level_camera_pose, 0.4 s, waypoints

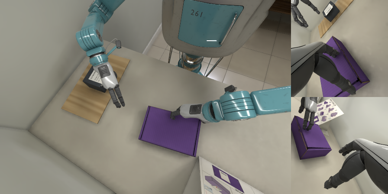R -159 483 209, 8 97 -24, 31 -26 -91, 93, tips 15 -7 124, 21 101 126, 4 101 125. L 123 551 117, 10 99 -13, 96 -13 -26, 96, tips 15 12 123, 21 -106 124, 4 -107 125. Base. Camera 657, -10 93 37, 99 10 0
R460621302508597476531474409093t500500500i500500500m500500500 L531638279510599487596487474096t500500500i500500500m500500500 B500500500

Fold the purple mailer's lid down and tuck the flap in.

R460621302508597476531475409093 L545635269503600494596495473096t500499500i501499500m500499500
